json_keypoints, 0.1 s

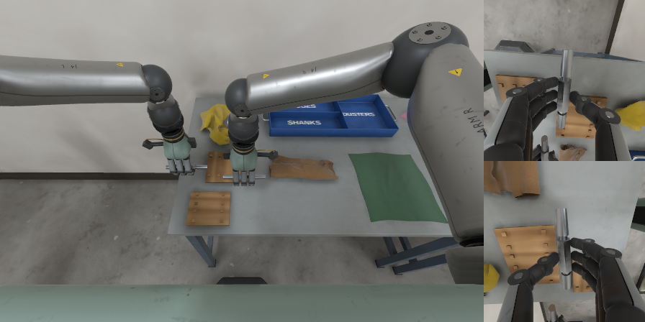R 481 -5 87, -1 -1 -100, -100 -2 1, 16, tips 0 -16 144, 23 17 146, 0 17 146, -23 17 146. L 517 187 94, 0 -1 -100, 100 0 0, 16, tips 0 16 144, 23 -17 146, 0 -17 146, -23 -17 146. Base. Head 0 54. Camera 130 2 665, 58 0 -82, 0 -100 0
{"right": {"points": [482.4, -4.0, 207.3, 499.3, -5.2, 87.2, 463.4, -5.7, 87.5], "thumb": [0.0, -16.4, 143.7], "index": [23.0, 17.3, 146.3], "middle": [0.0, 17.2, 146.2], "ring": [-23.0, 16.9, 146.3]}, "left": {"points": [517.1, 187.7, 214.3, 534.6, 186.9, 94.3, 498.7, 187.0, 94.4], "thumb": [0.0, 16.2, 144.0], "index": [23.0, -17.3, 145.6], "middle": [0.0, -17.4, 146.4], "ring": [-23.0, -17.4, 146.2]}, "base": [0.0, 0.0, 0.000], "head": [-0.001, 0.949]}

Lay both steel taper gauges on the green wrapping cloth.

{"right": {"points": [482.0, -2.8, 208.1, 491.7, -4.1, 88.1, 470.4, -4.4, 88.2], "thumb": [0.0, 1.3, 135.8], "index": [23.0, 5.8, 142.4], "middle": [0.0, 7.6, 143.2], "ring": [-23.0, 6.1, 142.4]}, "left": {"points": [516.6, 188.7, 215.0, 526.7, 188.0, 95.0, 505.8, 188.1, 95.0], "thumb": [0.0, 0.0, 137.3], "index": [23.0, -8.5, 142.7], "middle": [0.0, -7.5, 143.0], "ring": [-23.0, -6.6, 142.3]}, "base": [0.6, -8.2, 0.000], "head": [-0.003, 0.949]}
